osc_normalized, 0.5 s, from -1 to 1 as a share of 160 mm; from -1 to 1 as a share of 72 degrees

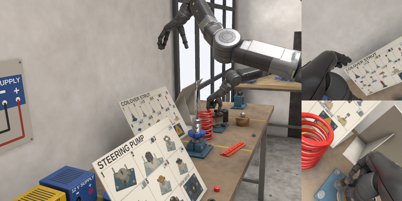R 526 -281 109, -1 -1 -100, 99 16 -1, 12, tips 15 27 124, 16 66 126, 6 42 72, -10 40 64, -22 39 57. L 614 46 502, 0 0 -100, -100 0 0, 96, tips 15 12 123, 21 -106 124, 4 -106 125, -13 -107 122, -28 -104 102. Base. Camera 78 1254 567, 47 -85 -23, -88 -48 -5

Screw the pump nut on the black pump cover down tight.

[0.000, -0.002, 0.003, 0.000, 0.001, 0.511, 0.76, 0.000, 0.000, 0.000, 0.000, 0.000, 0.000, 0.000, 0.005, 0.008, 0.000, -0.001, 0.006, 0.005, 0.000, 0.010, 0.002, 0.002, -0.001, 0.000, 0.000, 0.000, -1.00, 0.000, 0.000, 0.000, 0.000, 0.000, 0.000, 0.000, 0.000, 0.000, 0.000, 0.000, 0.000, 0.000, 0.000, 0.000, 0.000, 0.000, 0.000]
